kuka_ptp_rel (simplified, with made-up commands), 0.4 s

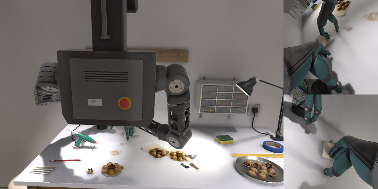R joints 18 13 -52 95 -10 -71 56, 502 -11 767, 6 1 -100, 100 0 6, 41, tips 14 19 125, 21 77 126, 4 73 125, -13 74 121. L joints 56 36 -72 73 91 -64 -64, 562 171 811, 0 14 -99, -1 99 14, 96, tips 15 11 123, 21 -104 125, 4 -104 126, -13 -105 121. Torso joints 375. Base. Camera -762 -145 1395, 97 4 -25, 4 -100 2

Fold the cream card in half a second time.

R: PTP_REL {A1 0.70, A2 -0.58, A3 0.55, A4 -1.00, A5 2.37, A6 -0.97, A7 -1.54}
R: GRIP(36.2)
R: SET_thumb({thumb_x -0.5, thumb_y 0.9, thumb_z -0.1})
R: SET_index({index_x 0.1, index_y -3.9, index_z -1.5})
L: PTP_REL {A1 -0.06, A2 0.11, A3 0.01, A4 0.10, A5 0.02, A6 0.01, A7 -0.02}
L: GRIP(95.9)
